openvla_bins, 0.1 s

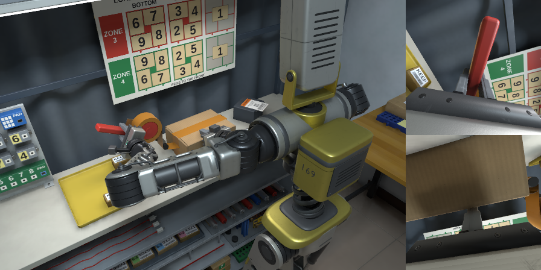R 0 -13 1337, -54 -20 81, -82 36 -46, 0. L -298 -20 1197, -56 -47 68, 39 -88 -28, 22. Base. Camera 890, -3 -81 -59

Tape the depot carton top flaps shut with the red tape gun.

128 128 128 128 128 128 0 126 120 119 123 124 134 0 128 128 128
